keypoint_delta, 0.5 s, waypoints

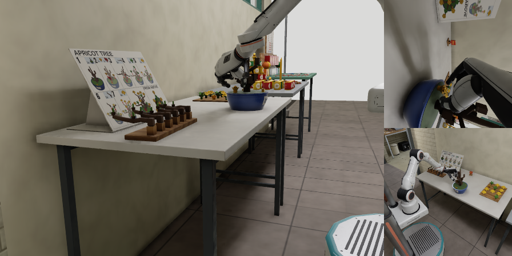R 186 89 1445, 37 58 72, -90 3 44, 27, tips 21 33 177, 21 101 178, 9 62 104, -14 57 94, -30 56 83. Base. Camera 945, 0 19 98, 100 2 0

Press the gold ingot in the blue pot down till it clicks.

R528485487495501501504500498t500500500i500499500m500500502r500500499l500500501
